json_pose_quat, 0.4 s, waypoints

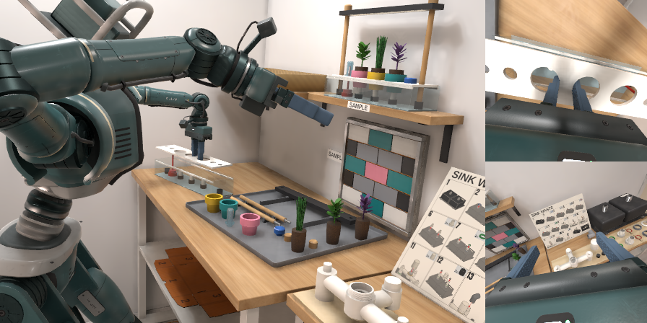R 480 -304 424, 91 7 -40, 8 -100 0, 110. L 287 642 118, -1 0 -100, -61 79 0, 25. Base. Camera 300 -1046 517, 9 97 -24, 100 -8 5
{"right": {"position": [0.480, -0.304, 0.424], "rotation": [0.022, -0.837, -0.034, -0.545], "gripper": 0.110}, "left": {"position": [0.287, 0.642, 0.118], "rotation": [0.003, 0.321, -0.947, 0.000], "gripper": 0.025}, "base": [0.000, 0.000, 0.000]}

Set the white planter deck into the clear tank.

{"left": {"position": [0.287, 0.644, 0.100], "rotation": [0.025, 0.321, -0.947, 0.000], "gripper": 0.001}}
